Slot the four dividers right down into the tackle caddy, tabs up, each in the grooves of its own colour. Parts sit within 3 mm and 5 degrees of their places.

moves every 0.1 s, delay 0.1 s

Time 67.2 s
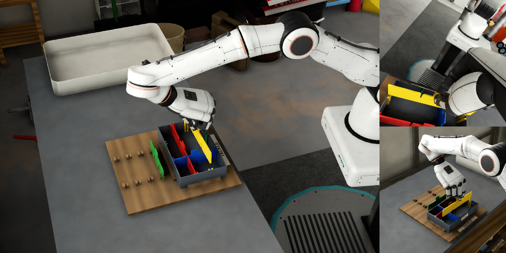C542 R505757536508598517598489516000t521558676i524576678m509564589r486561579l469559572e567673529

R502504500
hold
hold
hold
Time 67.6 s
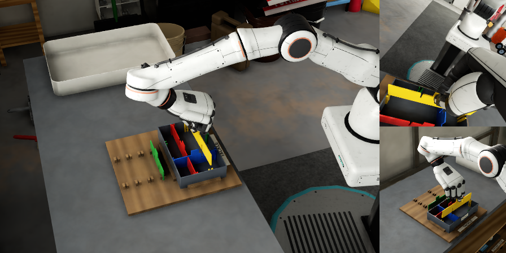C542 R505759536509598517598488516000t521558676i524576678m509564589r486561579l469559572e567675529

hold
hold
R502501501
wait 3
R501504501
R501508501
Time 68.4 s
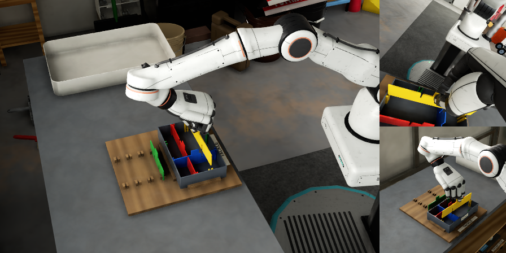C542 R505759536509598517598488516000t521558676i524576678m509564589r486561579l469559572e567674529

R501509503
R501508503501500500500t506530487
R502508501503500501500
R502508498504500502500
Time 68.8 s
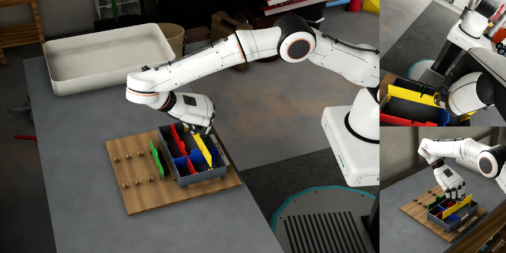C542 R505762536509598518598488515000t521558676i524576678m509564589r486561579l469559572e566676529

R502505498503500501500
R501502500
hold
hold
